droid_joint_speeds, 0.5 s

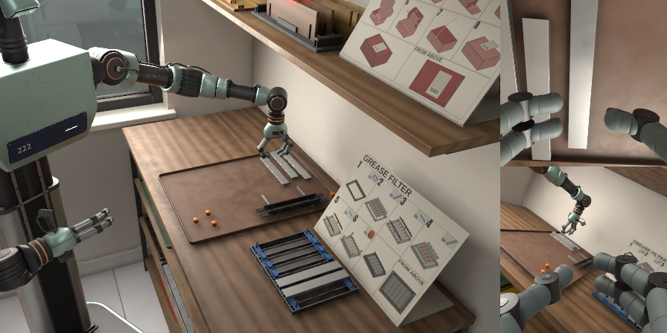R joints -12 13 122 99 -80 -13, 356 -42 254, 6 100 -1, 84 -4 53, 18, tips 0 -18 146, 12 17 147, -12 17 147. L joints 6 66 56 66 -82 29, 367 715 73, 0 0 -100, -50 -86 0, 33, tips 0 25 129, 12 -24 131, -12 -24 130. Torso joints 803. Base. Camera 1156 -563 974, -49 69 -53, 81 59 2

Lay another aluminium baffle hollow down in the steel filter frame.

[0.00, 0.00, 0.00, 0.00, 0.00, 0.00, 0.86, 0.000, 0.000, 0.000, 0.000, 0.000, 0.000, 0.000, 0.000, 0.000, 0.20, -0.25, -0.31, -0.27, 0.11, -0.18, 0.74, 0.000, 0.000, 0.000, 0.000, 0.000, 0.000, 0.000, 0.000, 0.000, 0.000, 0.000, 0.000, 0.000]
